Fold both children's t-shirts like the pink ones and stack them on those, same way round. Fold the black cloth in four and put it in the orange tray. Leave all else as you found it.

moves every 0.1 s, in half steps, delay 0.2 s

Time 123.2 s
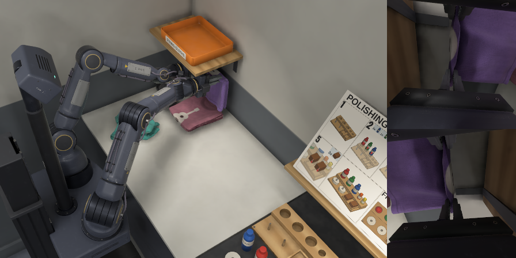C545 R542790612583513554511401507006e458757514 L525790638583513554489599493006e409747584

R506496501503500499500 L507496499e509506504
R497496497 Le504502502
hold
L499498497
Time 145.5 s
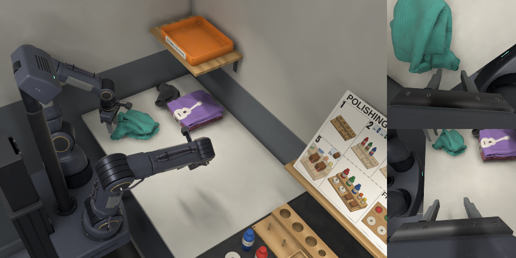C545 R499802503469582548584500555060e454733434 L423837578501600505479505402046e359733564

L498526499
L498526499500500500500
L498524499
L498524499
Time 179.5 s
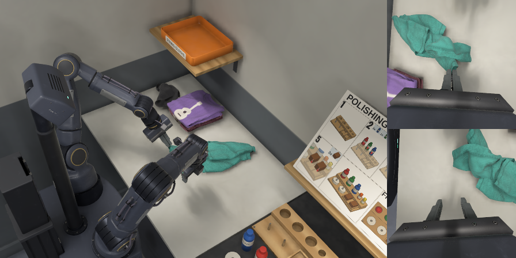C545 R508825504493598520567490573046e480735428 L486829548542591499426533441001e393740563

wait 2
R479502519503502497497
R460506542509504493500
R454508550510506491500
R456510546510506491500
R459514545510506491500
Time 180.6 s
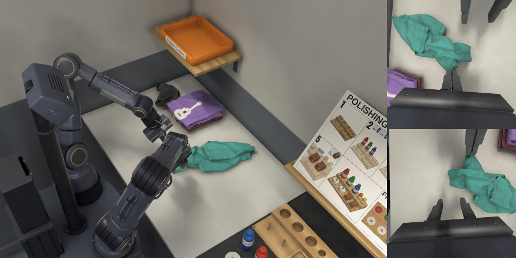C545 R495829518503595530570477567043e479734433 L486829548542591499426533441001e393740563

R481518522509506493500
R488520519
R491522516
R494524515501500498500
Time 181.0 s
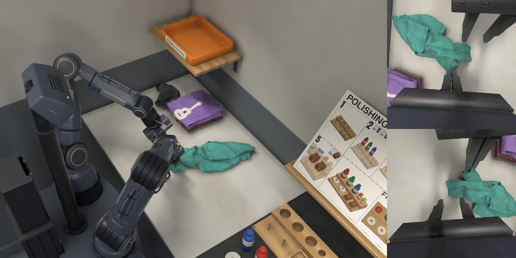C545 R490833524510592537571467562040e478734439 L486829548542591499426533441001e393740563

R496526514
R498528514
R503530514
R503534512
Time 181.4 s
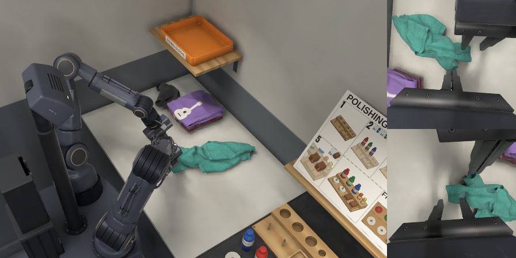C545 R489838528510592538571466562040e478735445 L486829548542591499426533441001e393740563

R506532507
R505520504
hold
hold
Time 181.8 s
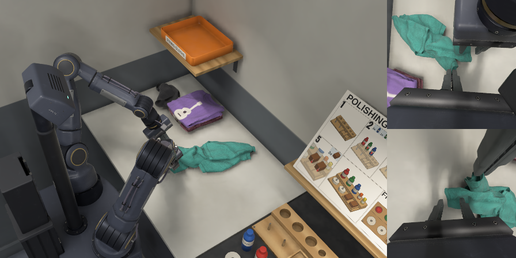C545 R490845530510592538571467562040e480737452 L486829548542591499426533441001e393740563

hold
R499500497500500500494
hold
hold
hold
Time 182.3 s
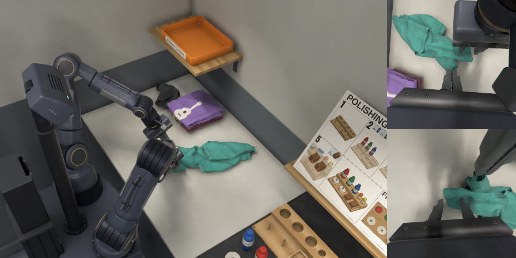C545 R490846531510592538571466562040e481737453 L486829548542591499426533441001e393740563

R500498500500500500493
R500500500
hold
hold
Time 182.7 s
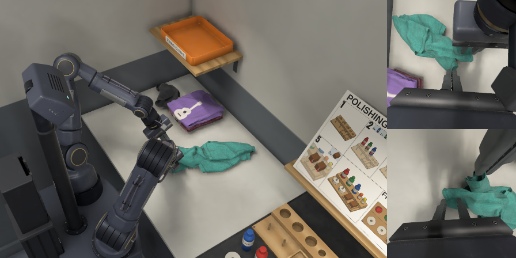C545 R491846531510592538571466562027e481737453 L486829548542591499426533441001e393740563

R498498499500500500494
hold
R500500500500500500497
hold
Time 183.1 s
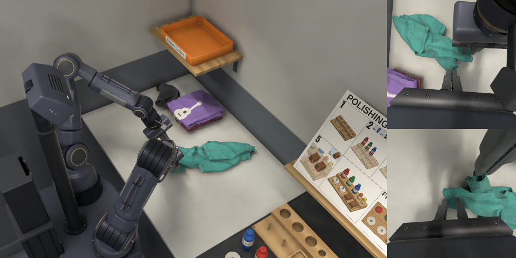C545 R491846531510592538571467562021e481737453 L486829548542591499426533441001e393740563

hold
R499498497500500500496
hold
R500500500
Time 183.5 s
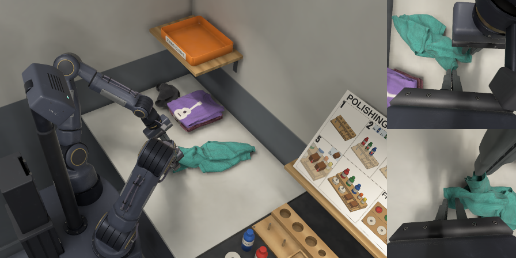C545 R491847531510592538571467562014e481737453 L486829548542591499426533441001e393740563

R500500500
hold
hold
hold
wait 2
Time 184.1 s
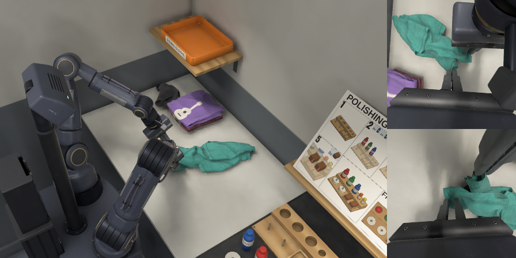C545 R491847531510592538571467562014e481738453 L486829548542591499426533441001e393740563

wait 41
R499500497500500500495
hold
R498500499502500501495
hold
hold
R500498500500500500497
hold
hold
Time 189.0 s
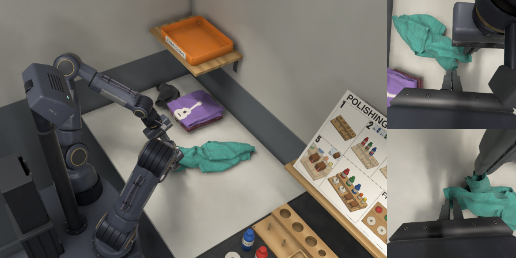C545 R491847531510592538571467562007e481738453 L486829548542591499426533441001e393740563

R499500497501500498506
hold
R499498497500500500500
hold
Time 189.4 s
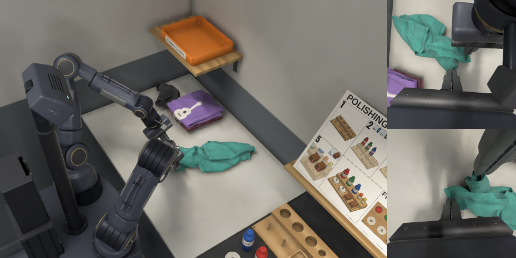C545 R491847531510592538571466562002e481737453 L486829548542591499426533441001e393740563

hold
hold
R498500499500500500495
hold
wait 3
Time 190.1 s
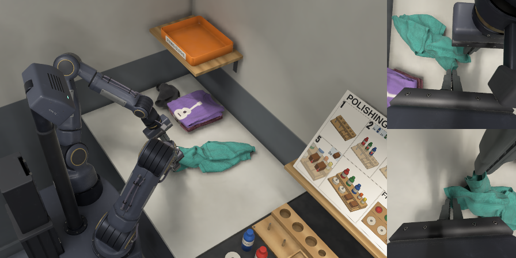C545 R491847531510592538571467562006e481738453 L486829548542591499426533441001e393740563

hold
hold
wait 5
R502484494 L498498499
R505468489 L498494499
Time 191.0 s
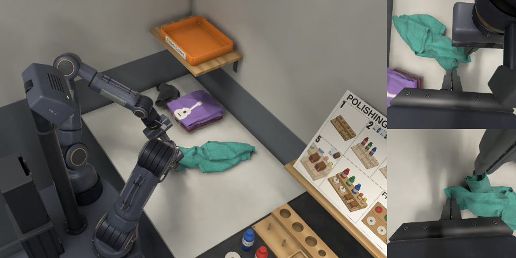C545 R491847531510592538571467562002e481738453 L486829548542591499426533441001e393740563

R506462485 L498490499
R509462484 L498488499
R512458483 L497488501
R512458481 L497486503
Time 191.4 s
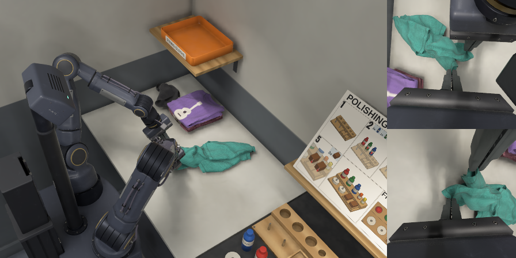C545 R492841529510592538571467562002e481736448 L486828548542591499426533441001e393740562

R511458479 L497482503
R511458479 L495480502
R514456478501504498500 L497480503
R517454477503508499500 L497478503501500498500
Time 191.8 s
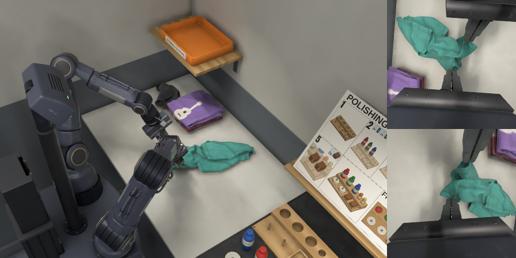C545 R495832525510592538571467562002e480735439 L486825549542591499427533441001e391739561

R520452474505510498500 L498474506502498496500
R524452475505510498500 L498468506503498497500
R526450474503512499500 L499464508
R531450474503512499500 L499462508502500496500
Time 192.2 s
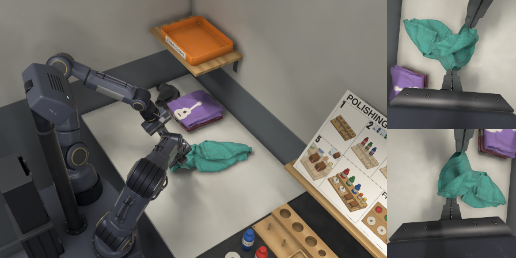C545 R499822520513591540574464557002e476733430 L485820550544590500428535441001e388738559

R534448471505510498500 L498458510
R537448470505510498500 L497452512502498496500
R539448471503512497500 L499450513503498497500
R541446472503512497500 L501448513
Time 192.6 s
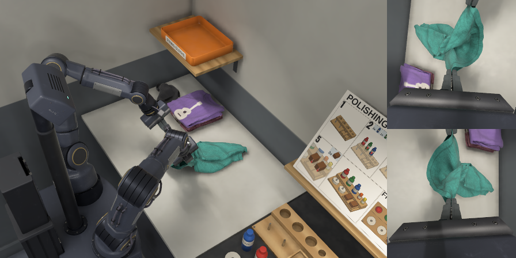C545 R506812515517589542578462550002e471733422 L485811552545589501428537441001e384736556

R544444469505510498500 L500446515502500496500
R541448470504510500500 L499448513502500496500
R524466480 L497466507
R508488492
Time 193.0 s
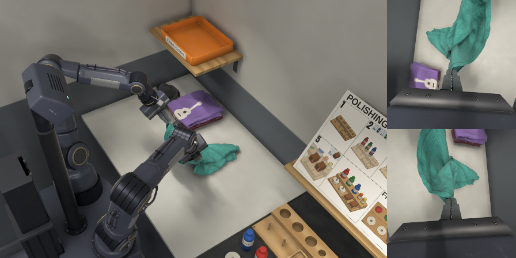C545 R515800508521588543581459543002e467733416 L485800555548588503430540441001e381735552

hold
hold
L498498499
hold
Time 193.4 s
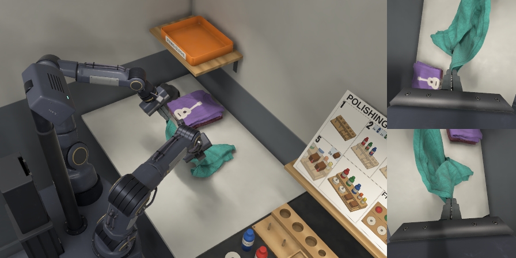C545 R518798507522588543582460541002e466733415 L485798556548588503430540441001e380735551

R496498500
hold
hold
hold
hold
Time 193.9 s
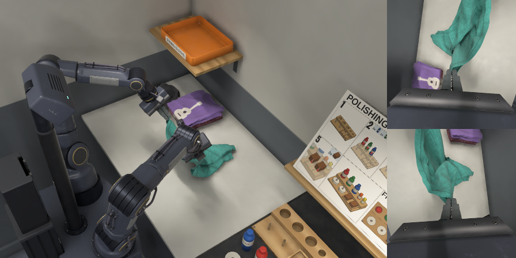C545 R517798507522588543582459541002e466733415 L485798556548588503430540441001e380735550

hold
R501472498504502495500 L499474502502498496500
R503446497506504492500 L500446504506496492500
R504434495506504492500 L498432504507496490500
R508436497506502492500 L498436504506498492500
R508436497506502492500 L501438507506498492500
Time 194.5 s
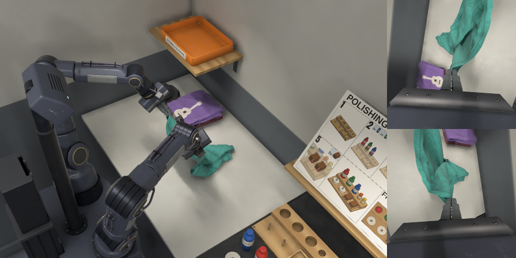C545 R518789507527585545581455538002e463733413 L485789557552585507433545441001e377734547

R506436496507504490500 L501436507506498492500
R503434497507504490500 L500434504506496492500
R503436497507502490500 L498436504506496492500
R506436496506502492500 L500436504507498490500
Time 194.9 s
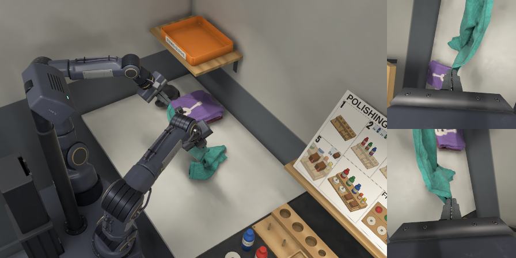C545 R519777506532582548578449535002e462733411 L486777558556582511436551442001e375733544

R506436496506504492500 L500436504507498490500
R505436498507504490500 L500436504506496492500
R505436498507502490500 L499436506506496492500
R506434496506502492500 L499436506506498492500
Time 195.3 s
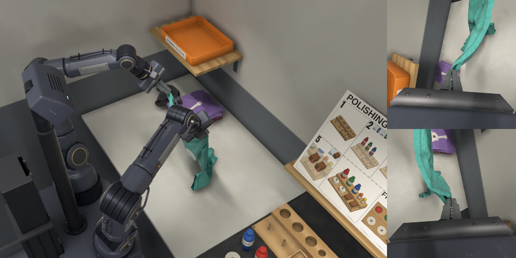C545 R521764506538578550576443531002e460733410 L486764559561578515441557443001e374733543

R506434496506504492500 L499436506507498490500
R506436496507504490500 L500436504507496490500
R503436497507504490500 L500434504507496490500
R505434498507502490500 L500436504506498492500
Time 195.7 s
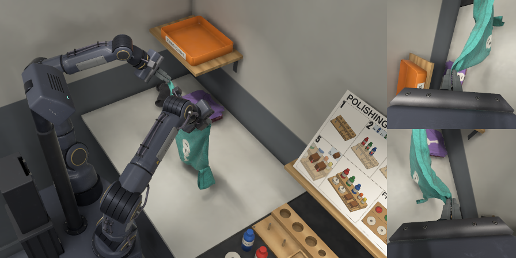C545 R522750505544573552573437527002e461733410 L486750561565573520446563445001e374733543

R505436498506502492500 L499436506504498491500
R506436496506504492500 L499436506507496490500
R504440495506504492500 L500440504507496490500
R502462496503502493500 L499460502
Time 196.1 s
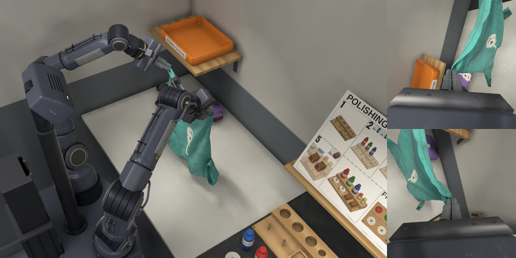C545 R524737505550568555569431523002e462733411 L487737562569568524451569446001e376733546

R501486498
R498498499
hold
hold
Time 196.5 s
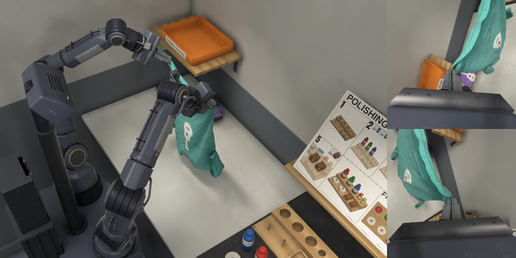C545 R525730505553565555566428521002e463733413 L487730563571565526454571447001e379734548

hold
L496498498
hold
hold
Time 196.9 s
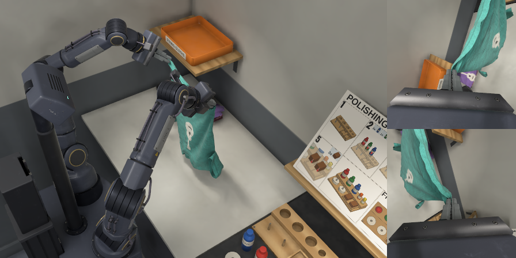C545 R525730505553565555566428521002e463733413 L487730563571565526454571447001e379734547

hold
hold
hold
hold
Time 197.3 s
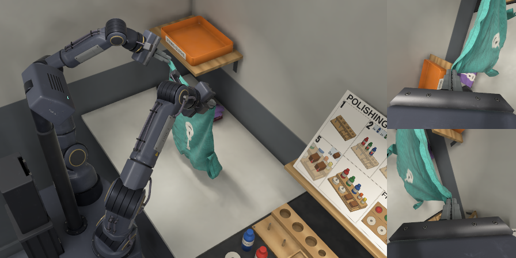C545 R525730505553565555566428521002e463733413 L487730563571565526454571447001e379734547

hold
hold
hold
hold
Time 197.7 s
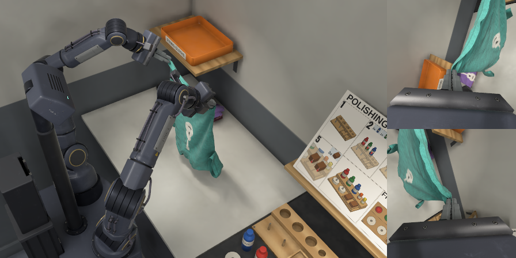C545 R525730505553565555566428521002e463733413 L487730563571565526454571447001e379734547

hold
hold
hold
hold
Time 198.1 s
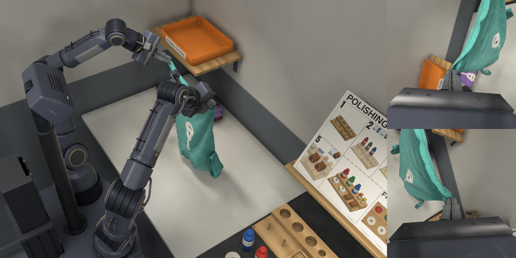C545 R525730505553565555566428521002e463733413 L487730563571565526454571447001e379734547

hold
hold
hold
hold
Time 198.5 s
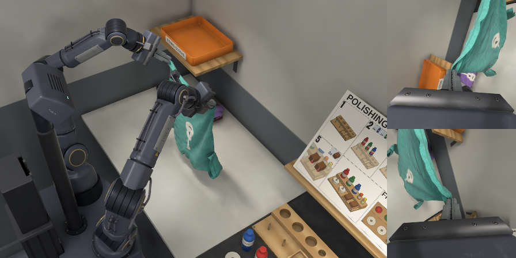C545 R525730505553565555566428521002e463733413 L487730563571565526454571447001e379734547

hold
hold
hold
hold
